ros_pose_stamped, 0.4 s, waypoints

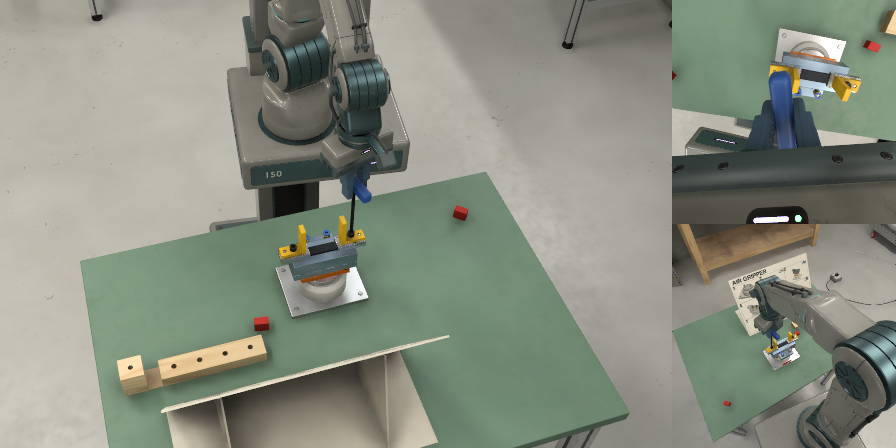R 422 41 258, -1 0 -100, 38 -93 0, 17. Base. Camera 1357 -195 1292, -63 14 -76, 19 98 3
pose: {position: {x: 0.4220, y: 0.0412, z: 0.2577}, orientation: {x: 0.981, y: 0.192, z: -0.003, w: 0.000}}
gripper: {position: 0.0174}
base: {forward: 0.0000, left: 0.0000, turn_left: 0.000}

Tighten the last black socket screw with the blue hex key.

pose: {position: {x: 0.4219, y: 0.0411, z: 0.2607}, orientation: {x: 0.831, y: 0.557, z: -0.002, w: -0.005}}
gripper: {position: 0.0000}
